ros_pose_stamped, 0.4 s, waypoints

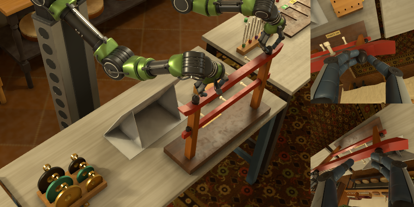R 716 -121 461, -10 30 -95, -62 -76 -18, 40, tips 0 -28 145, 12 28 147, -12 29 146. L 785 296 405, 2 1 -100, 61 79 2, 19, tips 0 19 144, 12 -16 145, -12 -18 146. Base. Camera 1161 -1202 1587, -37 58 -72, 84 54 1
right_pose: {position: {x: 0.7164, y: -0.1215, z: 0.4612}, orientation: {x: -0.933, y: 0.320, z: 0.097, w: 0.130}}
right_gripper: {position: 0.0396}
right_thumb: {thumb_x: 0.0000, thumb_y: -0.0285, thumb_z: 0.1453}
right_index: {index_x: 0.0115, index_y: 0.0279, index_z: 0.1467}
right_middle: {middle_x: -0.0115, middle_y: 0.0286, middle_z: 0.1462}
left_pose: {position: {x: 0.7853, y: 0.2962, z: 0.4052}, orientation: {x: 0.321, y: 0.947, z: 0.009, w: 0.007}}
left_gripper: {position: 0.0192}
left_thumb: {thumb_x: 0.0000, thumb_y: 0.0193, thumb_z: 0.1443}
left_index: {index_x: 0.0115, index_y: -0.0157, index_z: 0.1454}
left_middle: {middle_x: -0.0115, middle_y: -0.0182, middle_z: 0.1458}
base: {forward: 0.0000, left: 0.0000, turn_left: 0.000}

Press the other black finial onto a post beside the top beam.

right_pose: {position: {x: 0.7187, y: -0.1207, z: 0.4599}, orientation: {x: -0.933, y: 0.320, z: 0.098, w: 0.129}}
right_gripper: {position: 0.0398}
right_thumb: {thumb_x: 0.0000, thumb_y: -0.0287, thumb_z: 0.1454}
right_index: {index_x: 0.0115, index_y: 0.0280, index_z: 0.1467}
right_middle: {middle_x: -0.0115, middle_y: 0.0289, middle_z: 0.1462}
left_pose: {position: {x: 0.7850, y: 0.2972, z: 0.4000}, orientation: {x: 0.321, y: 0.947, z: 0.006, w: 0.001}}
left_gripper: {position: 0.0044}
left_thumb: {thumb_x: 0.0000, thumb_y: -0.0057, thumb_z: 0.1334}
left_index: {index_x: 0.0115, index_y: 0.0019, index_z: 0.1386}
left_middle: {middle_x: -0.0115, middle_y: 0.0027, middle_z: 0.1379}
base: {forward: 0.0001, left: 0.0000, turn_left: 0.000}
